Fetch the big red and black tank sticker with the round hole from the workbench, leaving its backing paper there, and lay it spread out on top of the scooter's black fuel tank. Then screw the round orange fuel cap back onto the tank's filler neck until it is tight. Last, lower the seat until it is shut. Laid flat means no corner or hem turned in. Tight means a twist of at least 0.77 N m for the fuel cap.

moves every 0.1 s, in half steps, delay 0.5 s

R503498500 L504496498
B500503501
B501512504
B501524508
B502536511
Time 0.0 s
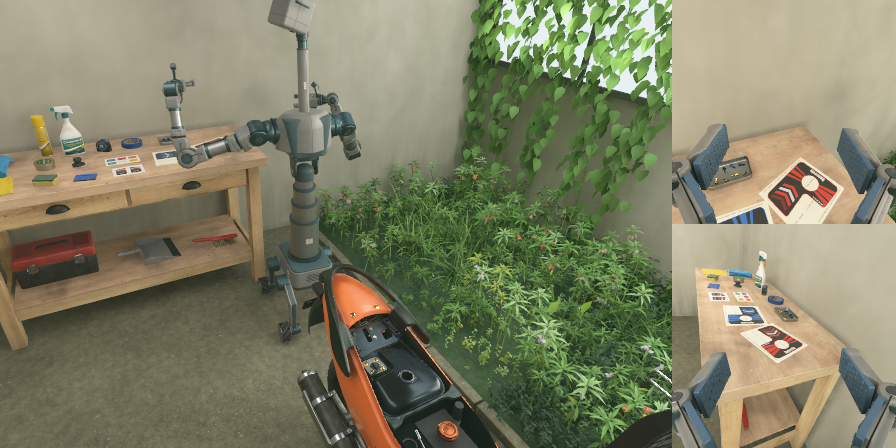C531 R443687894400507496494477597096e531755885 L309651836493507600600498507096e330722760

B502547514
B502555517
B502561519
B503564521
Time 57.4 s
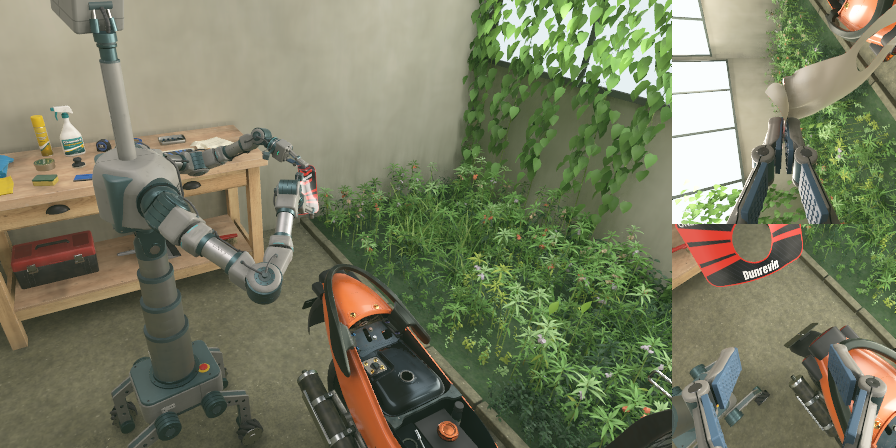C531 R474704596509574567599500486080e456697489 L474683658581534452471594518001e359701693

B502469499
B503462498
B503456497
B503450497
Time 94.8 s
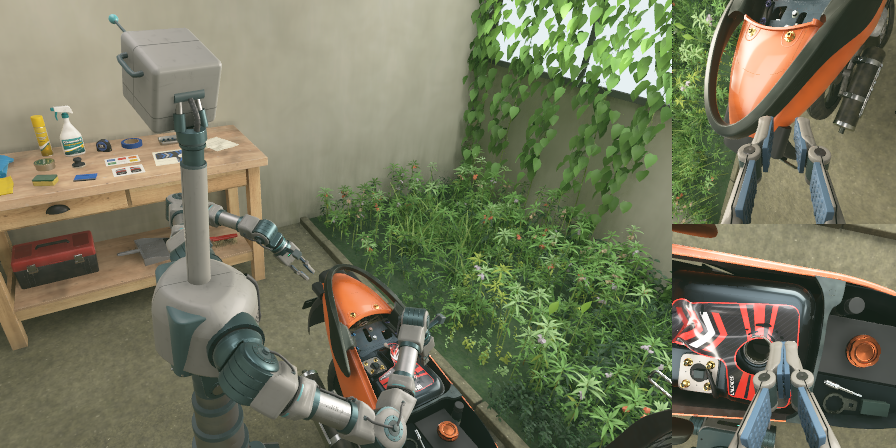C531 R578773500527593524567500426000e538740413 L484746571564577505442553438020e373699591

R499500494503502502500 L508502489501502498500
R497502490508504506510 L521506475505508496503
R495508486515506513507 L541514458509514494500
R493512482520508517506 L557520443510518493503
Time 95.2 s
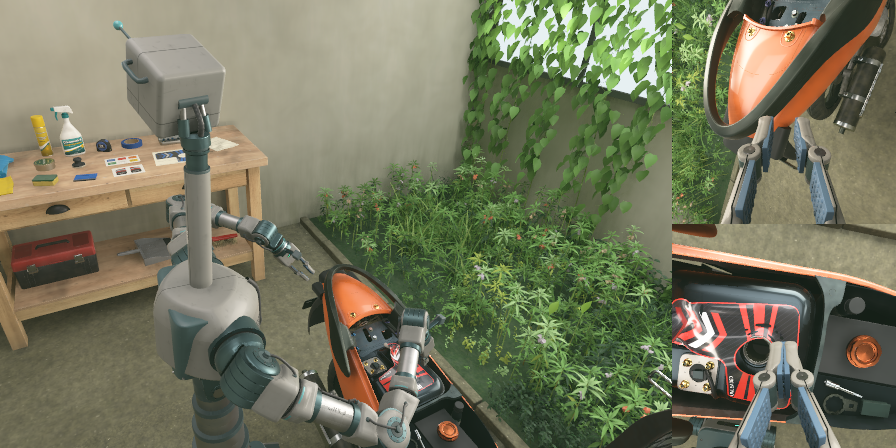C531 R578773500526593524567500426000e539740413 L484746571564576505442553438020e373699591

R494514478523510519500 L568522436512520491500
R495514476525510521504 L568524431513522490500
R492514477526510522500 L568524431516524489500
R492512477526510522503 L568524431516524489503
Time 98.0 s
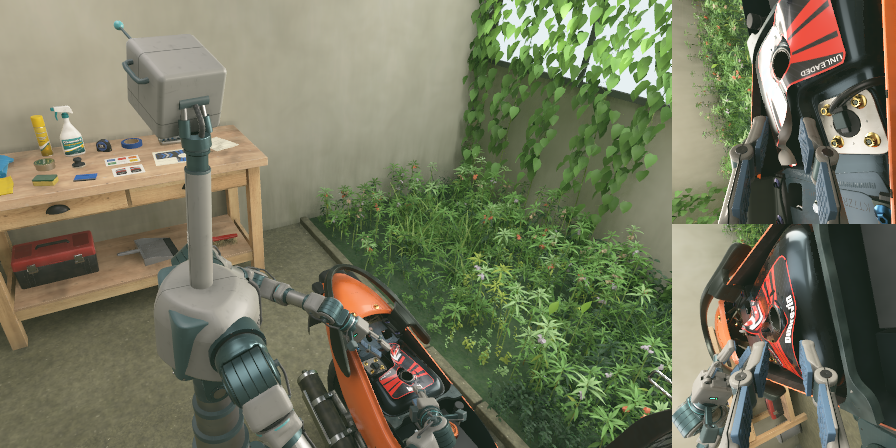C531 R573788478493546589503589455029e512761382 L549782520579560485439579497029e436756566

hold
hold
R496498502 L500500500
R492502507 L504504498
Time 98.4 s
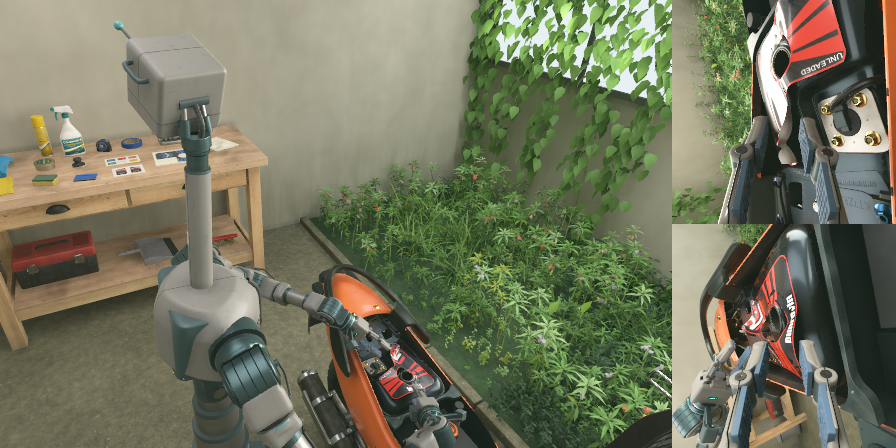C531 R573788478493546589503589454029e512761382 L549782520578560485439579497029e436756566

R489510512 L511510496
R484514515500500500497 L516514495500500500497
R483514517 L518516496
R485514521500500500494 L520518497500500500495
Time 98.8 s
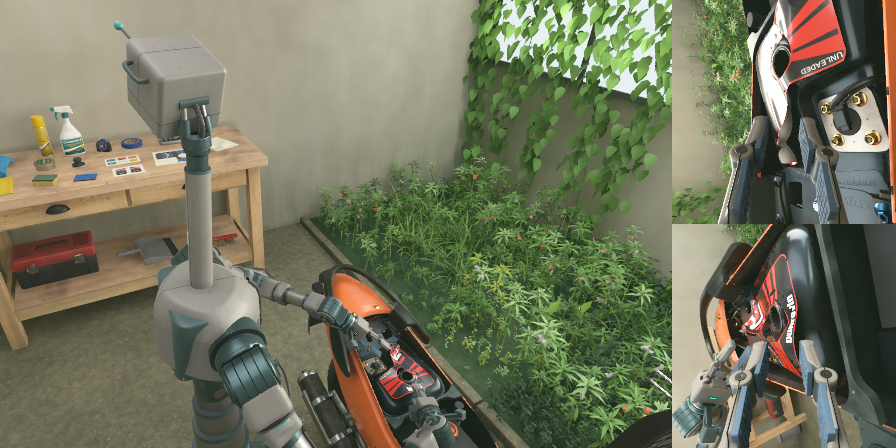C531 R572788478493546589503589455029e512761382 L549782521579560485439579497029e436756566

R488508523 L518516496
R492502524501500498496 L516514495500500500494
R496498522 L515512496
R495498521 L514510498
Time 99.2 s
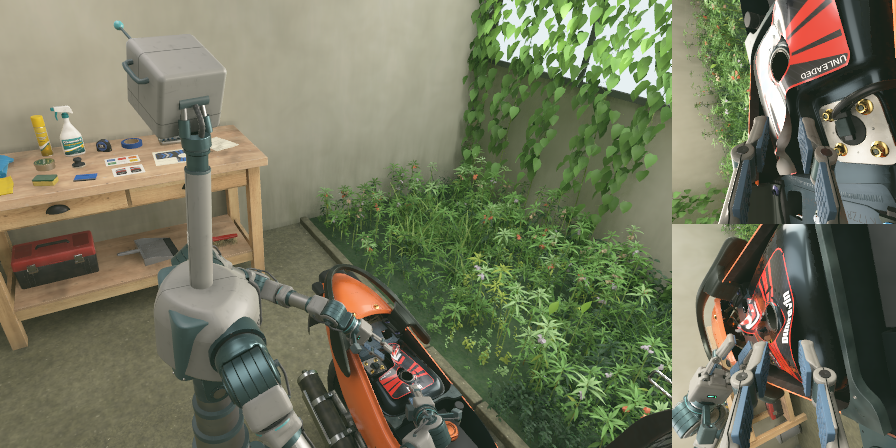C531 R570791481493545589503589455026e511763384 L552786520578560485439579497026e439757564

R495496516 L510506497
R497496510 L506504499
hold
hold
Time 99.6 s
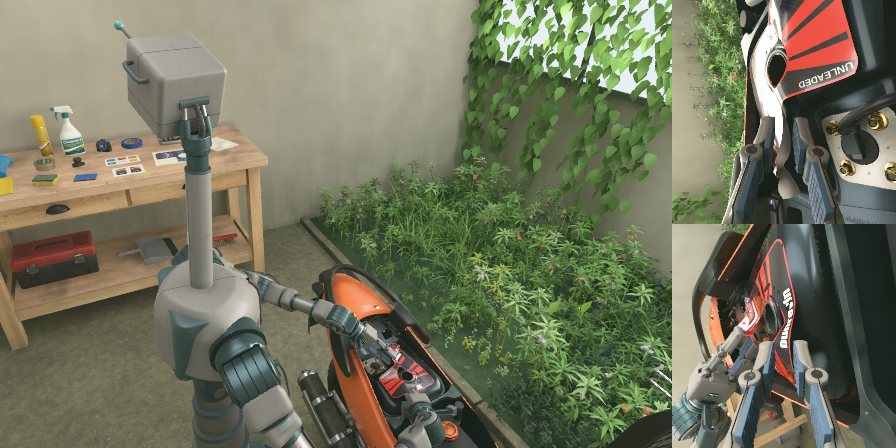C531 R568793487493545589504589455018e510764387 L557790519578560485439579497017e442757561

R497498500
R497498500499500502483 L499498502498500499483
hold
hold
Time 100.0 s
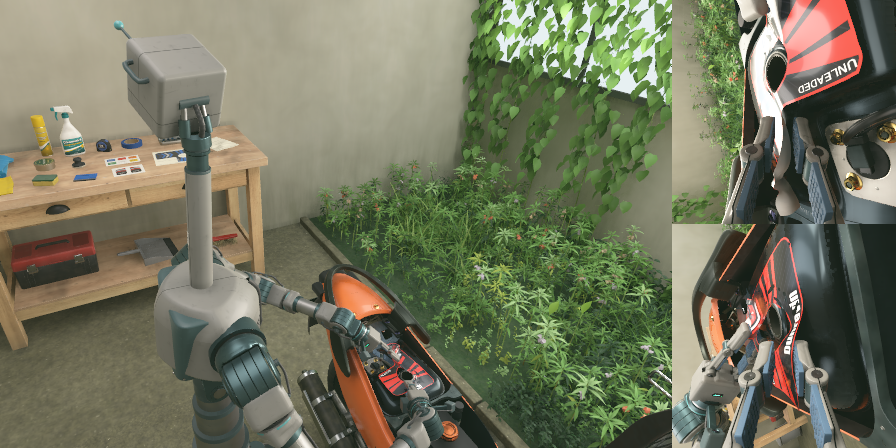C531 R568793489493545589504589455017e511764388 L559791518578560485439579497017e443757560

hold
hold
hold
L498498499
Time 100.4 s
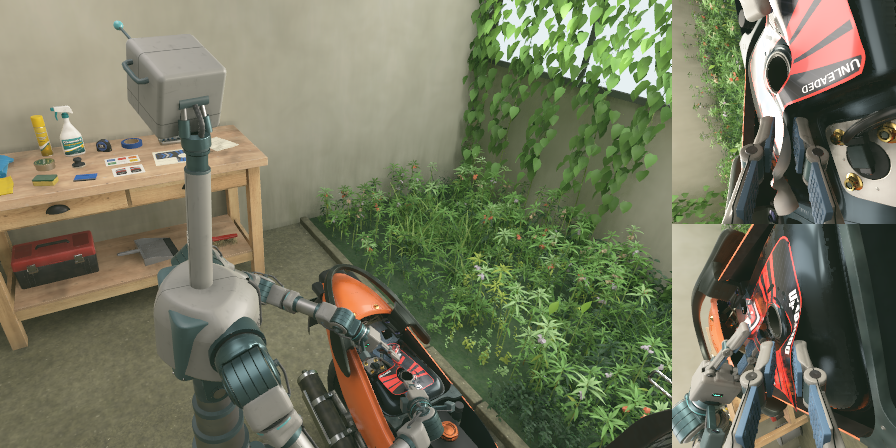C531 R568793489493545589503589455002e511764388 L559791518579560485439579497017e443757560

hold
hold
hold
hold
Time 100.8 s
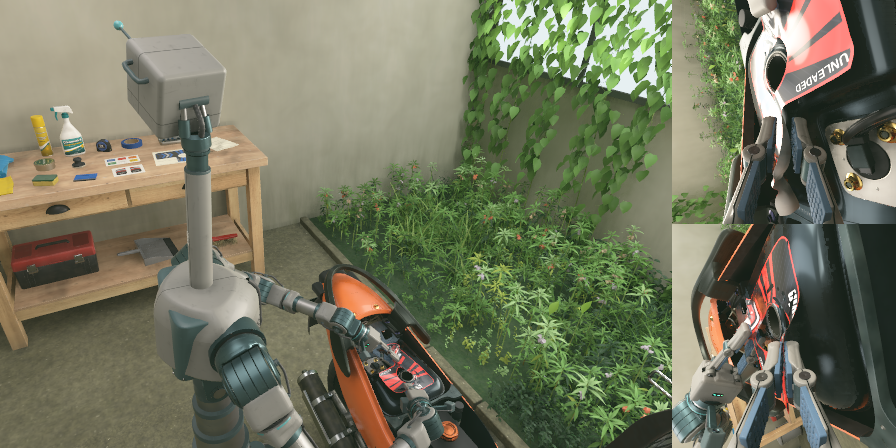C531 R568793489493545589503589455001e511764388 L559791519578560485439579497002e443757560

hold
hold
hold
L497496498
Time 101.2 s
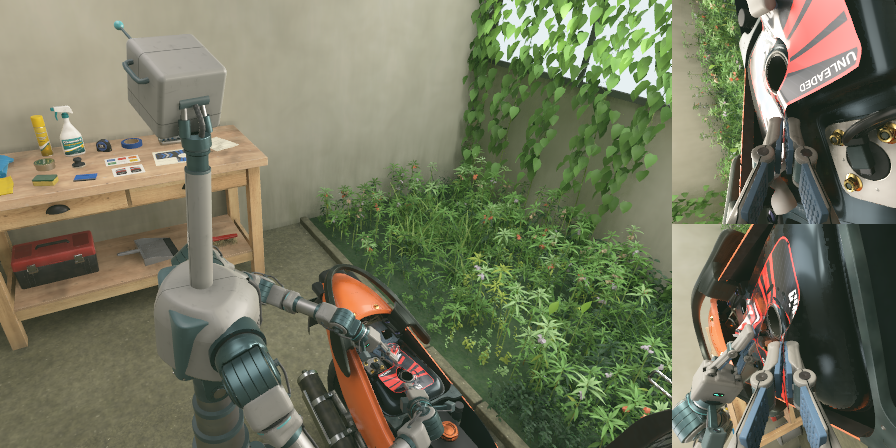C531 R568793489493545589503589455001e511764388 L559791518579560485439579497001e443758560

hold
hold
hold
R499492502 L498492499
R500488503 L500488500
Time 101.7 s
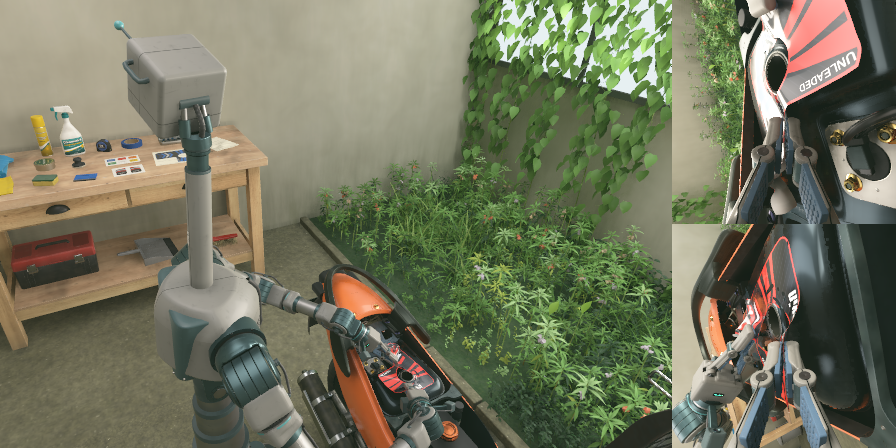C531 R568793489493545589503589455001e511764388 L559791518579560485439579497001e443758560

R503482502 L503482502
R503478502501500498500 L506476502501502498500
R505474504e506498509 L508472503
R506474505e507498510 L506472505
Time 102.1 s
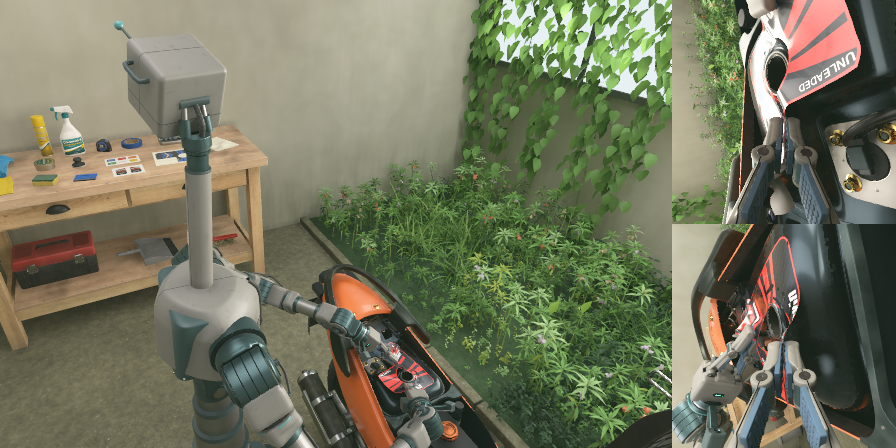C531 R568793489493545589503589455001e511764388 L559791518579560485439579497001e443758560

R506472505e511494508 L508474506
R506472505498502499500e511492506 L510472507
R505470506 L510470507
R505468506 L508470506
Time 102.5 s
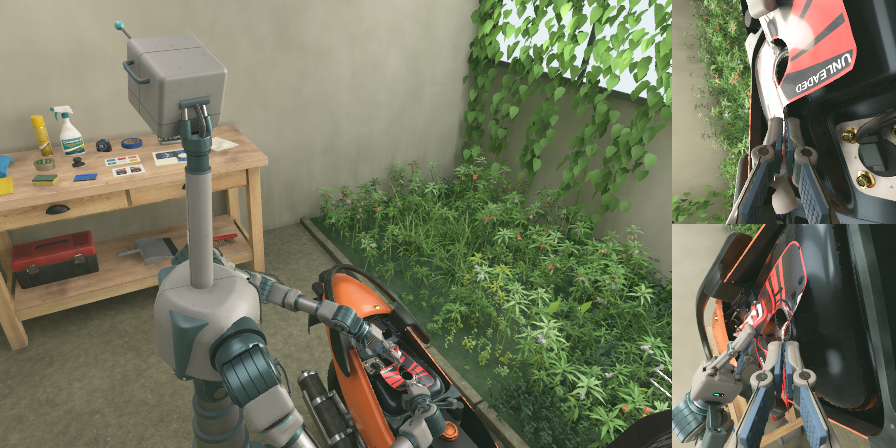C531 R569789489493545589503589455001e512764389 L561787519579560485439579498001e445756560

R505470504 L508472506
R505472504 L509472504
R503476502 L506478502
R500482503 L503484502
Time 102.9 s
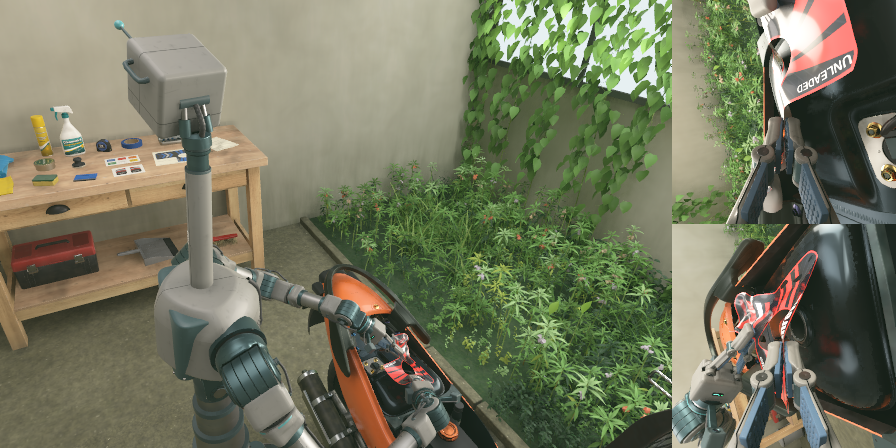C531 R571784491494546589503589455001e514762389 L563782520579560485439579498001e447753562

hold
R499496502 L499496502
hold
hold
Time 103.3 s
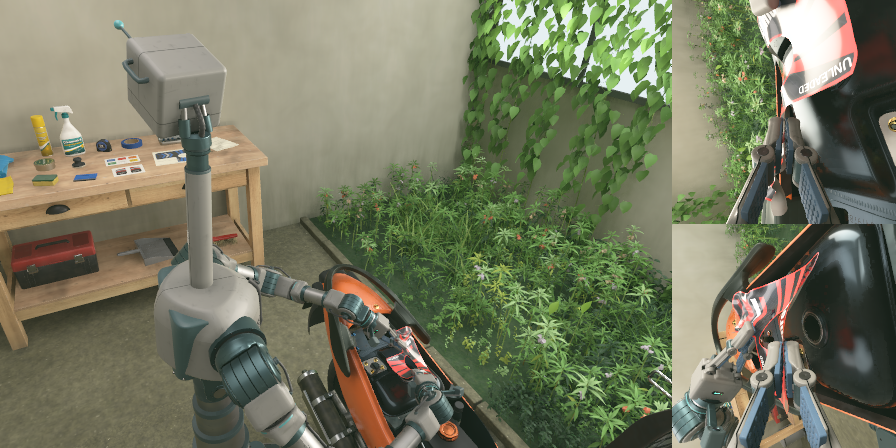C531 R573779491494546589503589455001e517760390 L565777521579560485439579498001e450751562

hold
hold
R497500500 L497500500
R499504502 L499504502
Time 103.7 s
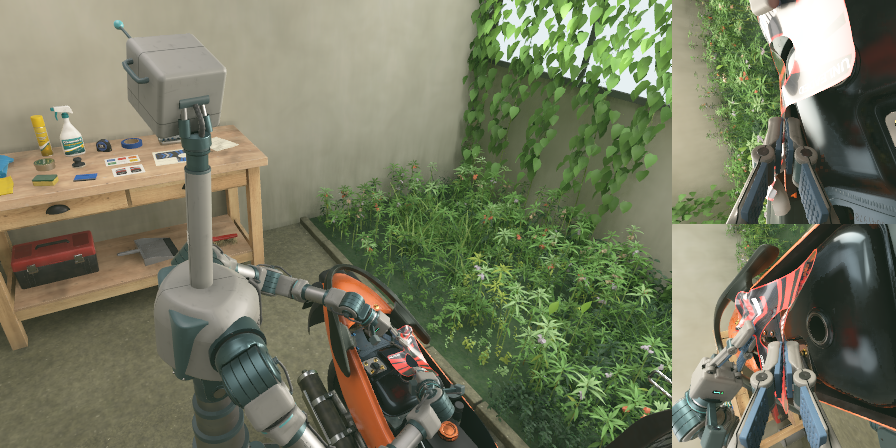C531 R573778492494545589503589455001e517760390 L566776521579560485439579498001e450750562

R500510503500498500500 L499510502
R502514501 L500516503502500501500
R502518501 L499520504
R499518502 L498518503
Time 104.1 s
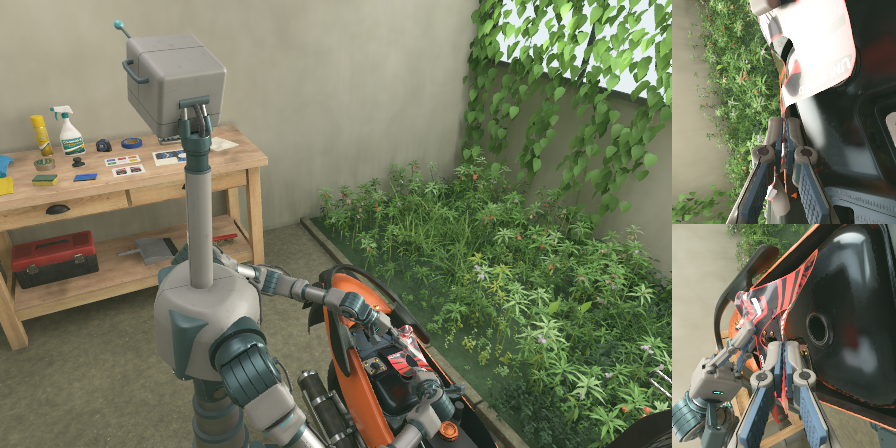C531 R573778492494545589503589455001e517760390 L566777521579560485439579498001e450750562

R499516502 L497516500
R497516500 L497516500
R494516498 L493516500500502497500
R489516494 L490516497501504496500
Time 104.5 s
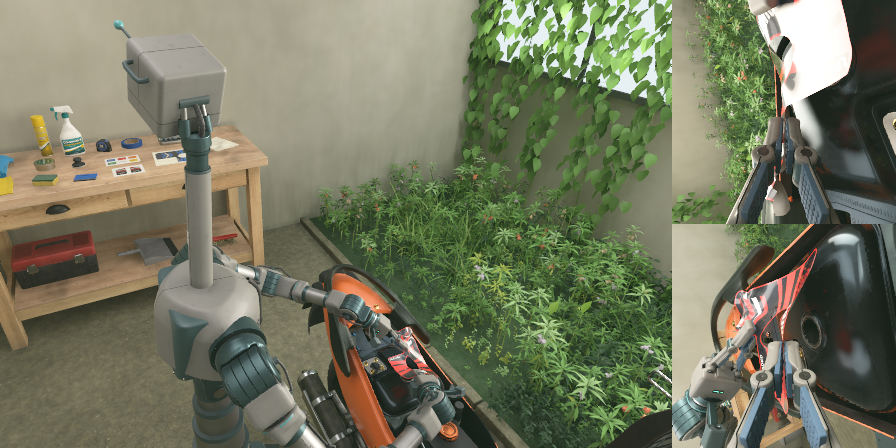C531 R574782492493545589504589455001e517761391 L566781522578560485439579498001e450751562

R486514495 L485516497502506494500
R486514495 L485516494502506491500
R488514496 L485514494499506492500
R488514496 L488514493499504492500
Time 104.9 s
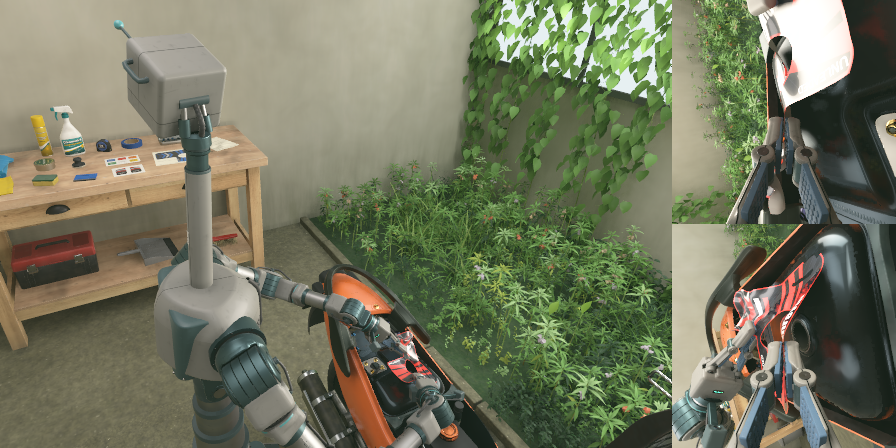C531 R574786492493545589504589455001e516762392 L566785521579560485439579499001e449752561

R488512496 L489512494499502492500
R491512496 L489512494
R492508497 L492508494498500496500
R494504498 L494504495498500496500
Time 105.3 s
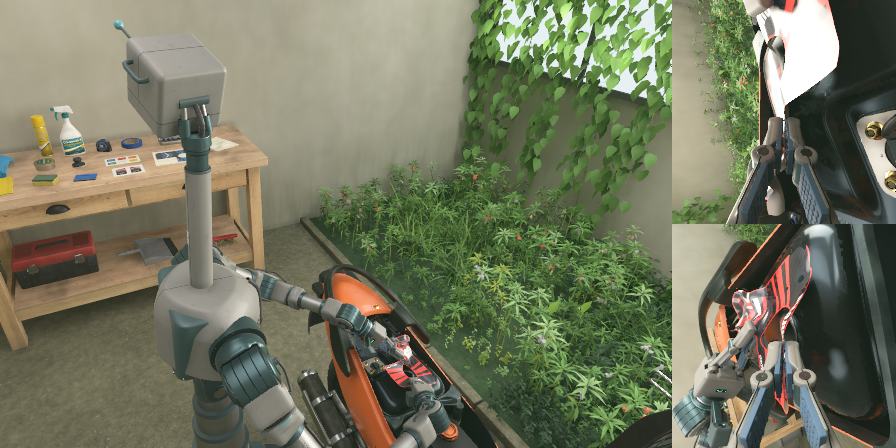C531 R571791491493546589504589455001e514763391 L563789521581555482444583502001e445755561

hold
hold
hold
hold
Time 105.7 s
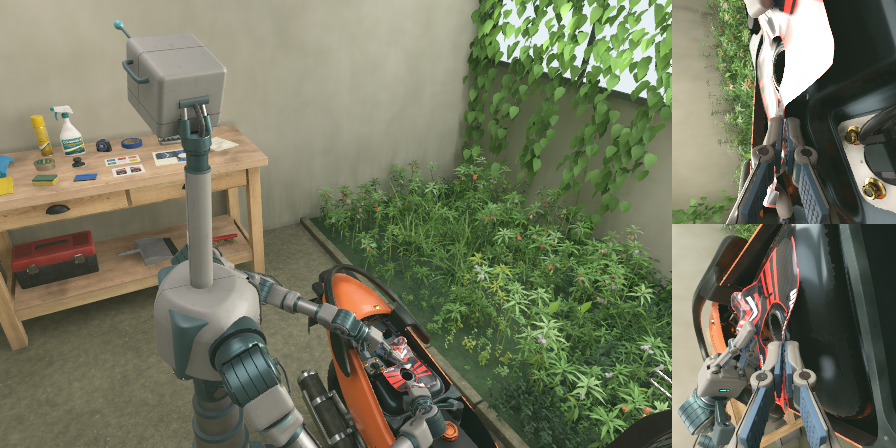C531 R570793490493546589504589455001e512764390 L562792520583553482447585501001e442758559

hold
hold
hold
hold
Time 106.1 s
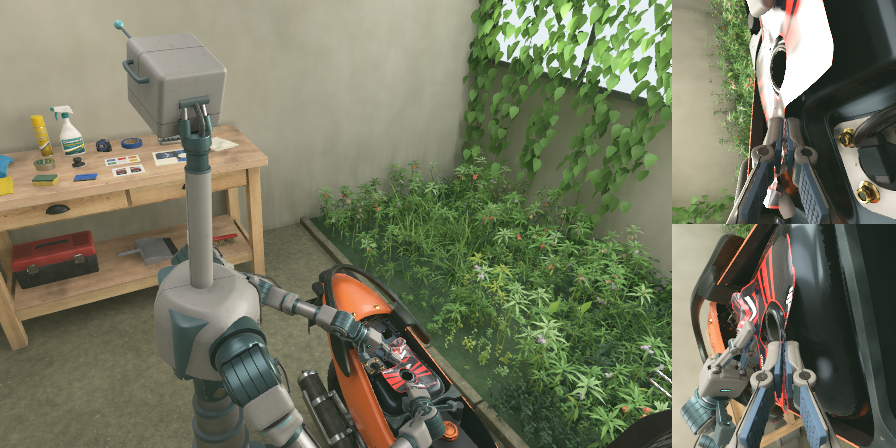C531 R569794490493546589504589455001e512764390 L562793520584552482447585501001e442759559

hold
hold
hold
hold
hold
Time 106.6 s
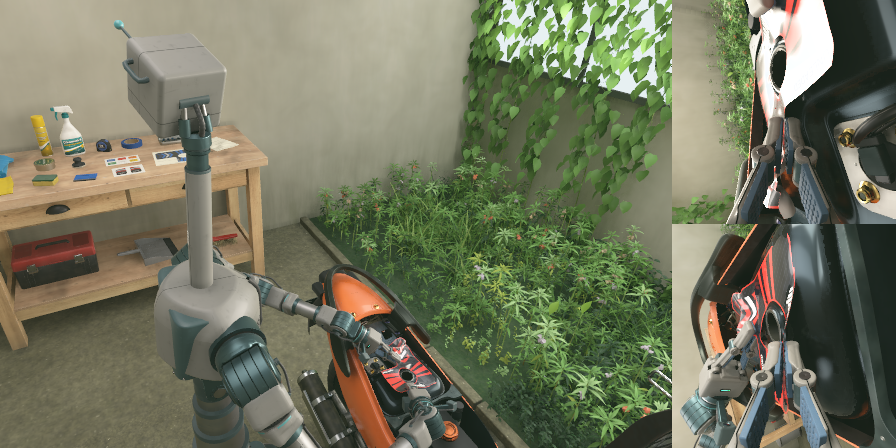C531 R569794490493546589504589455001e512764390 L562793520584552482447585501001e442759559

hold
R497494500500500500511 L498494496500502500511
R498492499 L497490498
R499492494 L491490498
R498494489 L486496502
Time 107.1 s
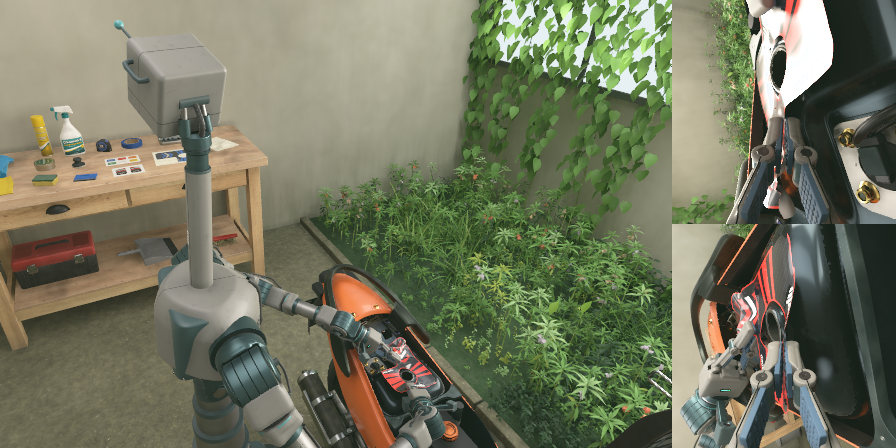C531 R569794490493546589504589455001e512764390 L562793520584552482447585501001e442759559

R499492482 L479494505
R500492473 L470490507
R499492467 L467488508
R499488467 L467488508
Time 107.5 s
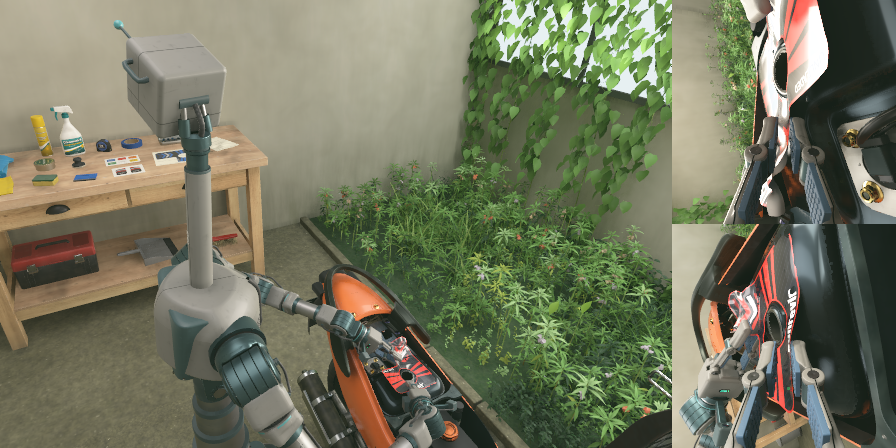C531 R570793489493546589504589455013e512764390 L561792520584552481448585502012e442758560

R500474470 L464484508
R499460477e503492485 L460480510
R500454493496498495500 L454466511
R504456508490496490503 L446454512
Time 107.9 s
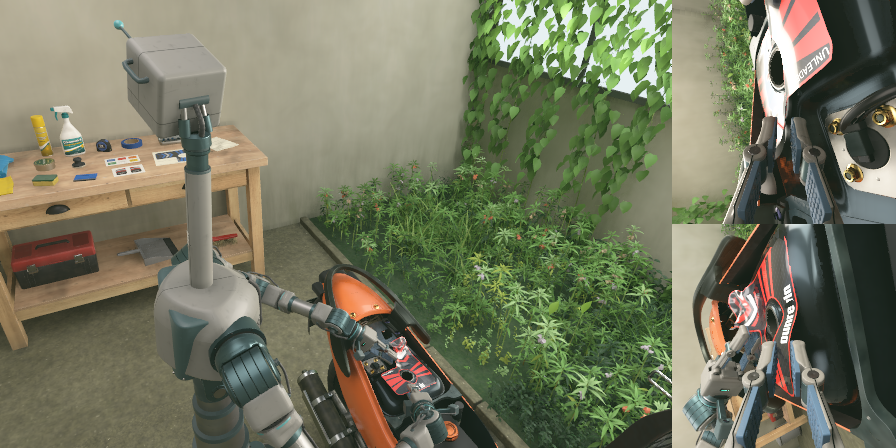C531 R570792483493546589503589455013e511763386 L555790521583552481447585502013e437759562

R505468514483492485503 L442448514
R505480514477490481497 L442448514
R505484514472490477500 L443448520499498502500
R507486515472492477493 L441450526496496502500e457468538
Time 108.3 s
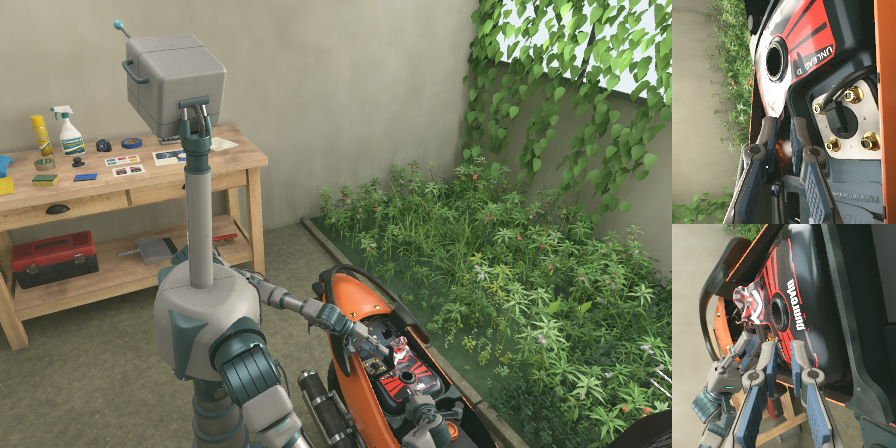C531 R571784479494547588506588453013e511761381 L546785523583552481448585502013e430758567

R507486515472492477500 L437452535492490507500
R507486515472490477500 L434454546489482512500
R508484516472490477500 L433458550488480513500
R507486518472490477500 L434460553488480513500
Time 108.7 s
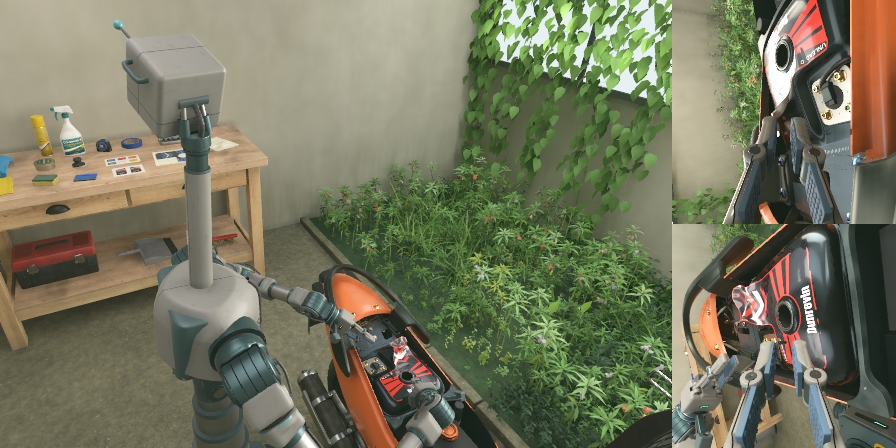C531 R572781482495561579520579441010e519756382 L535776526583552482447585501013e420754574

R507486518474490478500 L434460553488478513500
R510486517474490478503 L432458554487478515500
R510486517472492477503 L434458556487480515500
R508486516473492475497 L434458556488480513500
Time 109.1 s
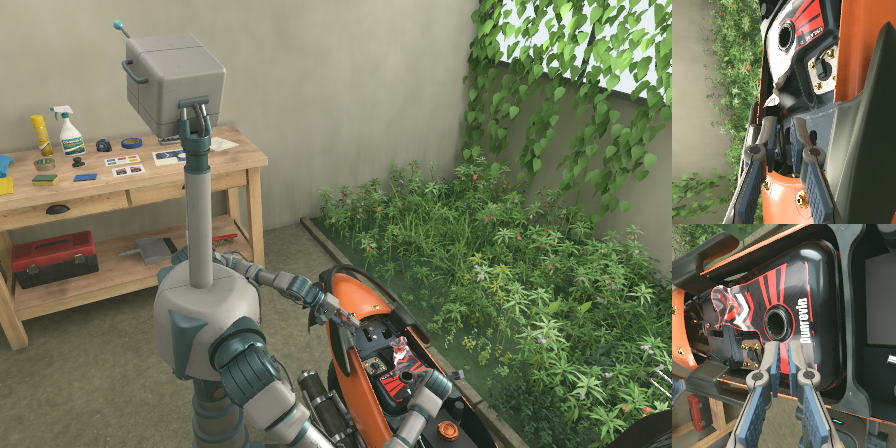C531 R574779485502576565536560429007e526751387 L521766535581557487442581489013e408746581

R508484516473490475500 L434460553488478513500
R508484516472490477495 L434460553489478514500
R509486514474492478500 L436460552489480514500
R509486512477492481500 L440462548488480513500
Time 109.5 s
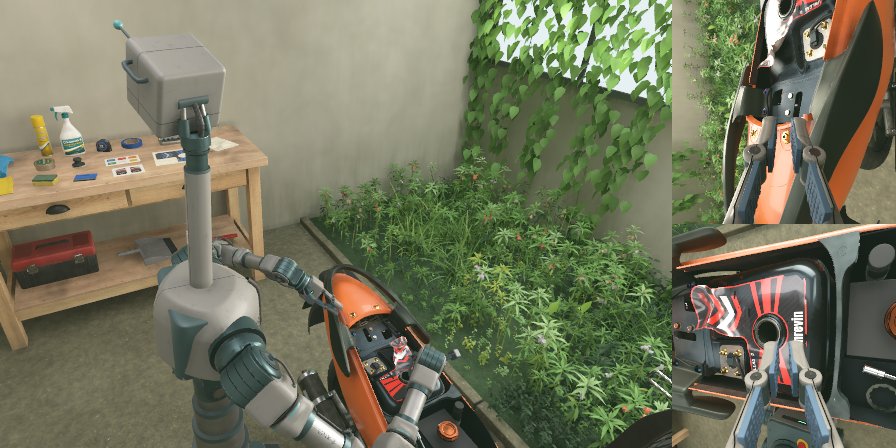C531 R576776490513587547551535422008e532746394 L505757548576565494437572471013e396735588

R506488509482494484500 L455470534490486510500
R504490505488496489500 L472480521495492506500
L487490510498496503500
R501496498498500499500
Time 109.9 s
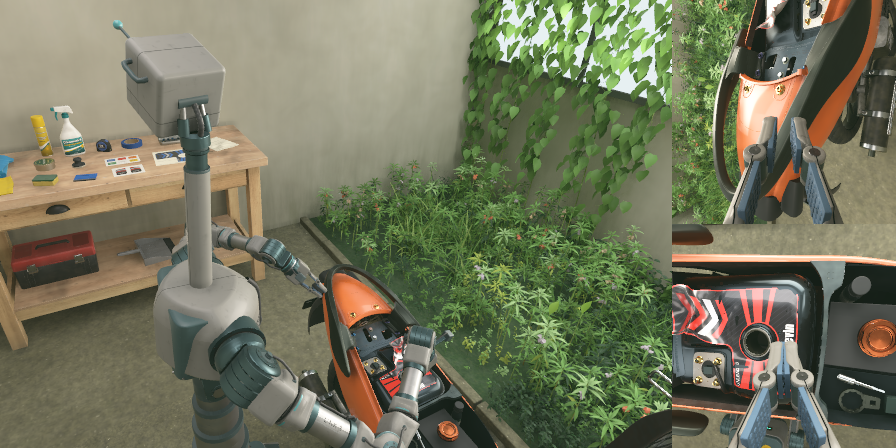C531 R578774493524591533560513421000e537742403 L493750558571571499436563457013e382717592

R500498497
hold
hold
hold
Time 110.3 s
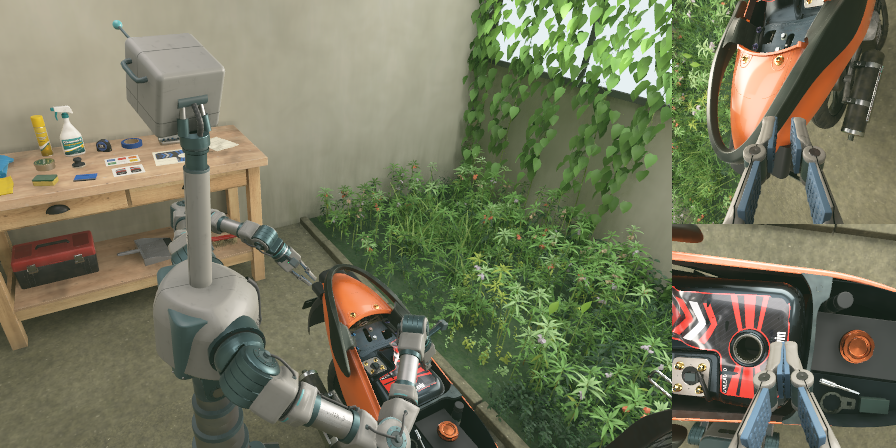C531 R579772495531592525563500423000e538740407 L486746563567574500436558449013e375704591

hold
R499498494
hold
hold
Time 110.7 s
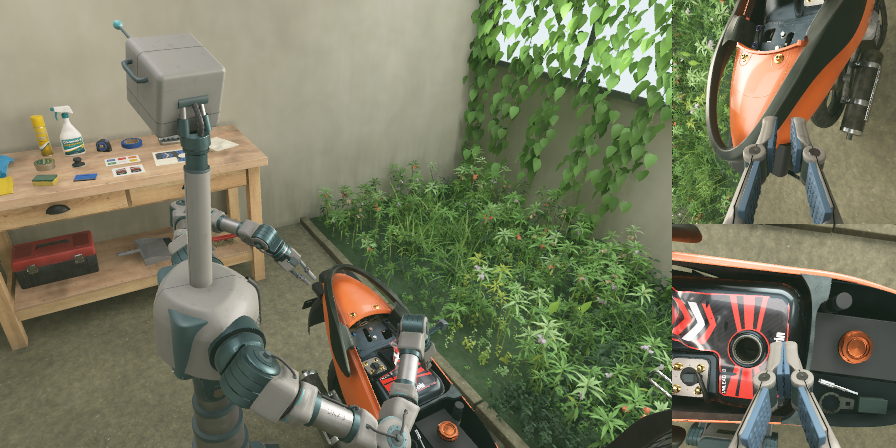C531 R579772495531592525563500423000e538740407 L486746563567574500436558449013e375704591

hold
R496502509
R491510523
R481522546
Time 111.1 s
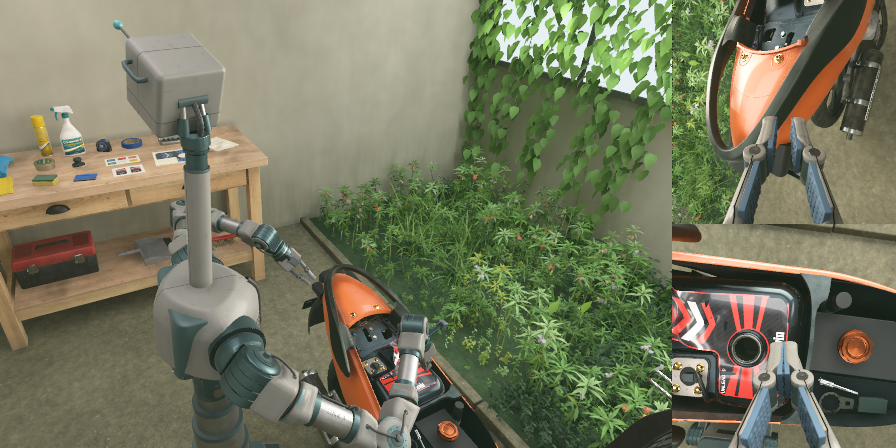C531 R579772495531592525563500422000e538740407 L486746563567574501436558449013e375704591

R474530565
R471534576
R469536579
R467538578
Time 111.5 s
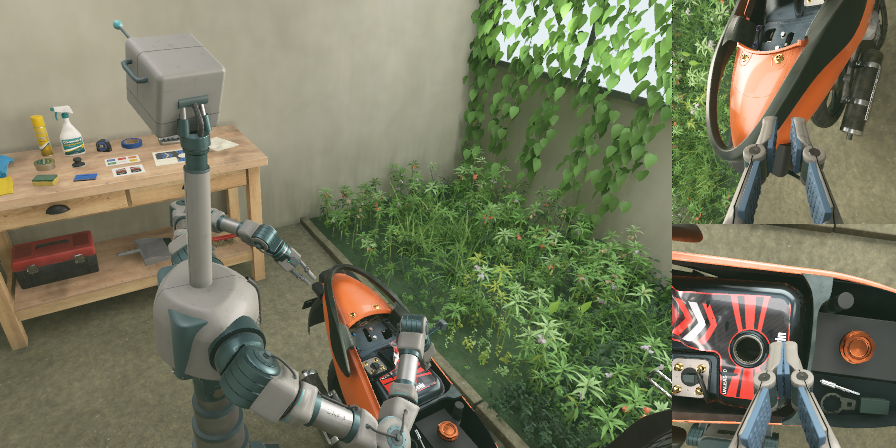C531 R579774497531592525563500422000e538740409 L486746563567574501436558449013e375704591

R469538576
R477538555
R486536532
R493530512
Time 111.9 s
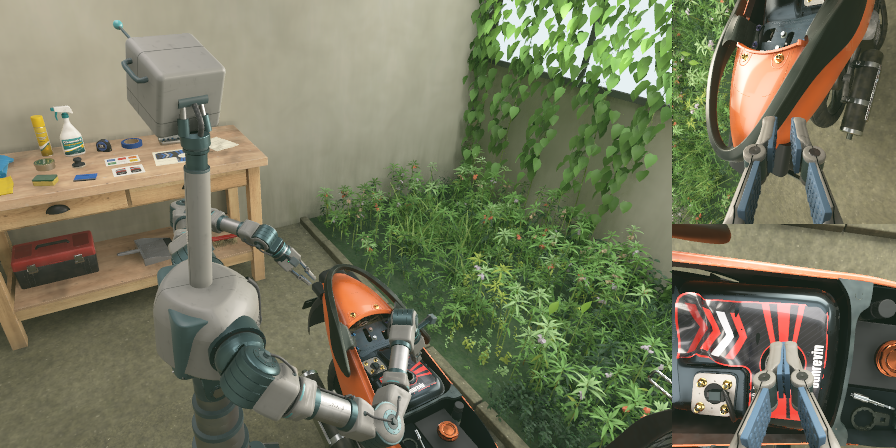C531 R573782513530592524563500423000e535743423 L486746564567574501436558449013e375704592

R497518500
hold
hold
R500498497
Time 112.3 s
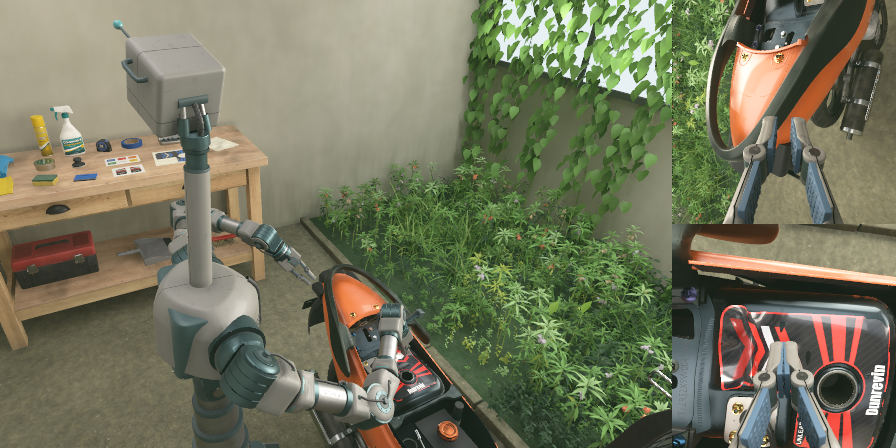C531 R568791526530592524563500423000e531745434 L486746564567574500436558449013e376704592

hold
hold
hold
R498500499
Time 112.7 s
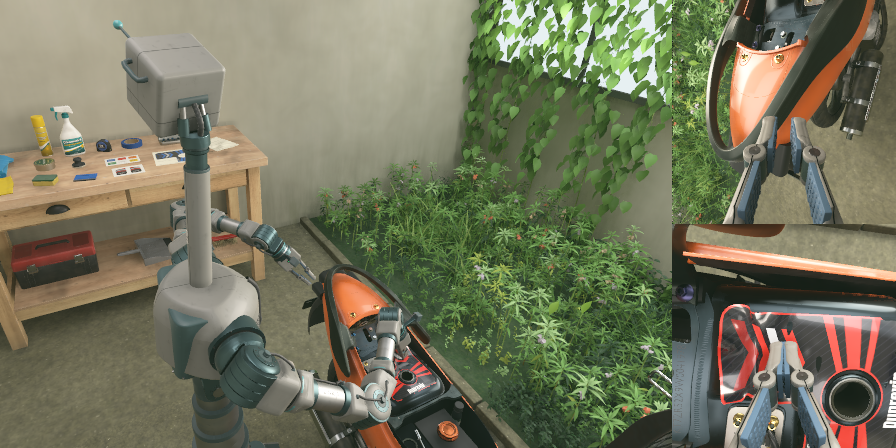C531 R568793526531592525563500423000e530746435 L486746563567574501436558449013e376705592

R494500508
R487500518
R483500523
R483502523
